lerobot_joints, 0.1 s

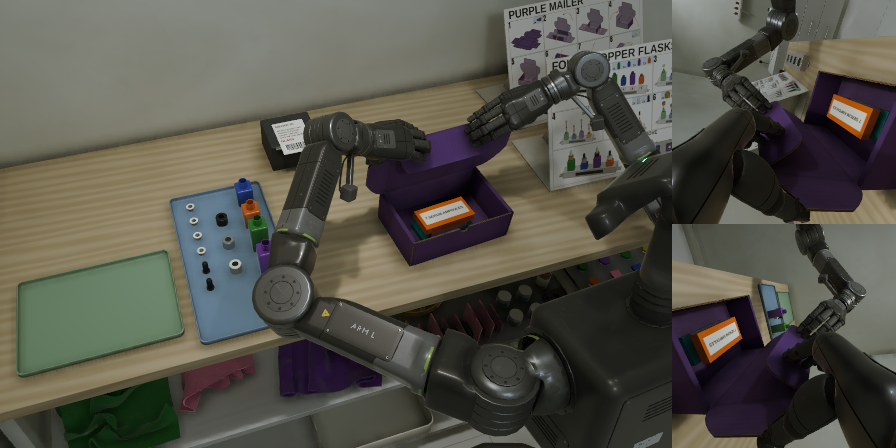R joints 77 28 -29 83 95 -87 -78, 592 -103 998, 49 36 -80, -38 91 18, 93, tips 12 -8 124, 21 98 127, 4 102 125, -12 101 121, -28 101 104. L joints 96 44 -67 84 122 -64 -85, 590 117 997, 49 -35 -80, 36 92 -18, 91, tips 12 4 125, 21 -100 126, 5 -103 125, -13 -102 122, -27 -100 105. Torso joints 180. Base. Camera -247 601 1838, 62 -27 -73, -38 -93 2
{"right_j1.pos": 76.6, "right_j2.pos": 27.6, "right_j3.pos": -29.1, "right_j4.pos": 82.8, "right_j5.pos": 94.6, "right_j6.pos": -86.6, "right_j7.pos": -77.6, "right_grip.pos": 97, "right_thumb_x.pos": 12.3, "right_thumb_y.pos": -7.9, "right_thumb_z.pos": 123.9, "right_index_x.pos": 20.7, "right_index_y.pos": 97.9, "right_index_z.pos": 126.5, "right_middle_x.pos": 4.2, "right_middle_y.pos": 102.4, "right_middle_z.pos": 125.2, "right_ring_x.pos": -12.2, "right_ring_y.pos": 101.5, "right_ring_z.pos": 121.5, "right_little_x.pos": -28.3, "right_little_y.pos": 101.3, "right_little_z.pos": 104.0, "left_j1.pos": 95.8, "left_j2.pos": 44.2, "left_j3.pos": -66.8, "left_j4.pos": 83.9, "left_j5.pos": 121.8, "left_j6.pos": -64.3, "left_j7.pos": -84.7, "left_grip.pos": 95, "left_thumb_x.pos": 12.5, "left_thumb_y.pos": 4.4, "left_thumb_z.pos": 124.5, "left_index_x.pos": 20.6, "left_index_y.pos": -100.2, "left_index_z.pos": 125.9, "left_middle_x.pos": 4.7, "left_middle_y.pos": -102.7, "left_middle_z.pos": 124.8, "left_ring_x.pos": -12.7, "left_ring_y.pos": -102.2, "left_ring_z.pos": 122.0, "left_little_x.pos": -27.2, "left_little_y.pos": -99.8, "left_little_z.pos": 104.7, "t1.pos": 179.9, "forward.pos": 0.0, "left.pos": 0.0, "turn_left.pos": 0.0}

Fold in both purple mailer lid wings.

{"right_j1.pos": 70.7, "right_j2.pos": 30.6, "right_j3.pos": -28.0, "right_j4.pos": 95.0, "right_j5.pos": 87.8, "right_j6.pos": -77.6, "right_j7.pos": -67.4, "right_grip.pos": 96, "right_thumb_x.pos": 16.3, "right_thumb_y.pos": -6.9, "right_thumb_z.pos": 124.9, "right_index_x.pos": 20.7, "right_index_y.pos": 101.5, "right_index_z.pos": 125.1, "right_middle_x.pos": 3.4, "right_middle_y.pos": 100.8, "right_middle_z.pos": 125.8, "right_ring_x.pos": -12.2, "right_ring_y.pos": 101.4, "right_ring_z.pos": 121.5, "right_little_x.pos": -28.3, "right_little_y.pos": 101.3, "right_little_z.pos": 104.3, "left_j1.pos": 95.2, "left_j2.pos": 49.8, "left_j3.pos": -69.7, "left_j4.pos": 96.4, "left_j5.pos": 113.7, "left_j6.pos": -50.1, "left_j7.pos": -72.2, "left_grip.pos": 84, "left_thumb_x.pos": 15.5, "left_thumb_y.pos": -2.6, "left_thumb_z.pos": 126.5, "left_index_x.pos": 20.6, "left_index_y.pos": -99.2, "left_index_z.pos": 126.9, "left_middle_x.pos": 4.2, "left_middle_y.pos": -99.8, "left_middle_z.pos": 125.0, "left_ring_x.pos": -12.7, "left_ring_y.pos": -97.2, "left_ring_z.pos": 122.0, "left_little_x.pos": -28.2, "left_little_y.pos": -97.8, "left_little_z.pos": 105.7, "t1.pos": 179.2, "forward.pos": 0.0, "left.pos": 0.0, "turn_left.pos": 0.0}
